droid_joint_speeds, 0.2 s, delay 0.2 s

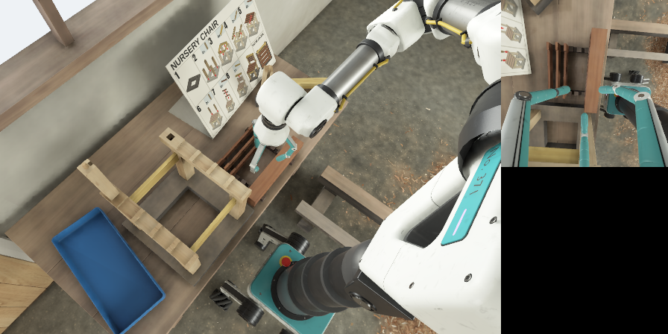R joints 44 53 -93 131 42 -80 -71, 329 -167 143, 0 -1 -100, -90 43 -1, 67, tips 0 -40 199, 34 20 199, -34 20 199. Torso joints 470. Base. Camera 176 205 966, 18 -36 -92, -79 -60 8

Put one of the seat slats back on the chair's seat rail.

[-0.07, 0.11, -0.21, -0.15, -0.19, 0.36, -0.69, 0.62, 0.000, 0.000, 0.000, 0.000, 0.000, 0.000, 0.000, 0.000, 0.000, 0.000, 0.000, 0.000, 0.00]
